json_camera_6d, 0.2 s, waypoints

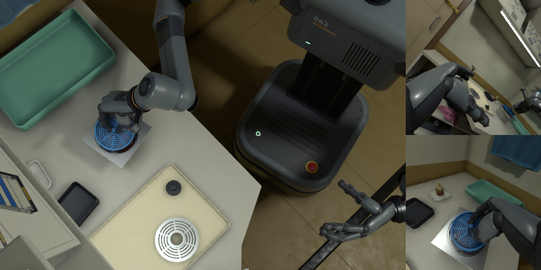R -220 -18 1314, -11 58 80, -87 -45 20, 0, tips 15 37 123, 25 58 124, 6 45 64, -14 42 56. L 309 167 1222, -91 -37 19, 42 -81 41, 96, tips 17 13 122, 29 -106 124, 6 -107 125, -18 -107 121. Camera 1362, 0 -29 -96
{"right": {"position": [-0.220, -0.018, 1.314], "rotation": [-0.475, 0.678, -0.561, -0.873, -0.446, 0.200], "gripper": 0.000, "thumb": [0.015, 0.037, 0.123], "index": [0.025, 0.058, 0.124], "middle": [0.006, 0.045, 0.064], "ring": [-0.014, 0.042, 0.056]}, "left": {"position": [0.309, 0.167, 1.222], "rotation": [0.002, -0.451, -0.893, 0.415, -0.812, 0.411], "gripper": 0.096, "thumb": [0.017, 0.013, 0.122], "index": [0.029, -0.106, 0.124], "middle": [0.006, -0.107, 0.125], "ring": [-0.018, -0.107, 0.121]}}

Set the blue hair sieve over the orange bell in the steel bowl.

{"right": {"position": [-0.218, -0.016, 1.321], "rotation": [-0.500, 0.672, -0.546, -0.864, -0.435, 0.256], "gripper": 0.000, "thumb": [0.022, 0.053, 0.117], "index": [0.024, 0.044, 0.118], "middle": [0.006, 0.044, 0.065], "ring": [-0.013, 0.042, 0.057]}, "left": {"position": [0.309, 0.167, 1.222], "rotation": [0.002, -0.451, -0.893, 0.416, -0.811, 0.411], "gripper": 0.096, "thumb": [0.017, 0.013, 0.122], "index": [0.029, -0.106, 0.124], "middle": [0.006, -0.107, 0.125], "ring": [-0.018, -0.107, 0.121]}}
